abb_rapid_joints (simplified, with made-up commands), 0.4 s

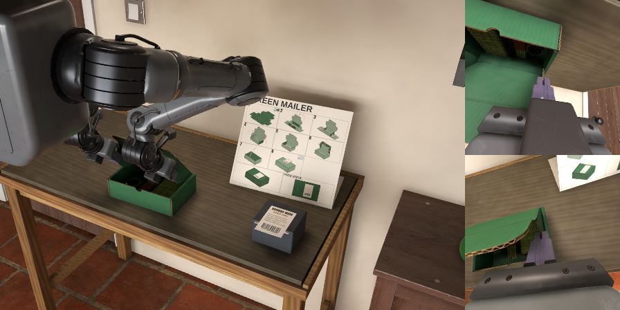R joints 74 22 -122 113 -57 -70 0, 419 -99 142, 67 -1 -74, -6 -100 -3, 2. L joints 75 22 -124 114 -53 -69 -4, 421 100 144, 67 0 -74, -4 100 -4, 2. Torso joints 572. Base. Camera -579 -740 927, 78 35 -52, 42 -91 2
T_ROB_R: MoveAbsJ [73.8,21.7,-121.8,112.8,-57.2,-70.0,-0.2], v10, fine, tool0;
T_ROB_R: g_MoveTo 2.4;
T_ROB_L: MoveAbsJ [75.5,22.1,-123.8,113.6,-52.7,-69.5,-3.6], v10, fine, tool0;
T_ROB_L: g_MoveTo 2.4;
Set_torso [572.0];
Set_base [0.0,0.0,0.0];

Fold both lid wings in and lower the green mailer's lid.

T_ROB_R: MoveAbsJ [73.0,19.5,-126.1,112.0,-53.1,-76.2,-0.3], v50, fine, tool0;
T_ROB_R: g_MoveTo 3.9;
T_ROB_L: MoveAbsJ [75.6,19.4,-129.6,112.8,-46.4,-75.0,-4.2], v60, fine, tool0;
T_ROB_L: g_MoveTo 3.9;
Set_base [0.1,-0.1,0.0];
